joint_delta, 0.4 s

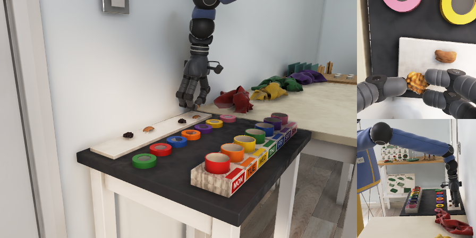R joints 107 15 -120 80 -64 16 43, 911 -37 33, 8 3 -100, -40 92 0, 20, tips 0 -24 158, 15 19 160, -15 19 160. Torso joints 567. Camera 122 525 274, 81 -51 -28, -53 -85 1

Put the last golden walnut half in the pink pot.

R545562509633482488555484t500505498i500496499m500495499
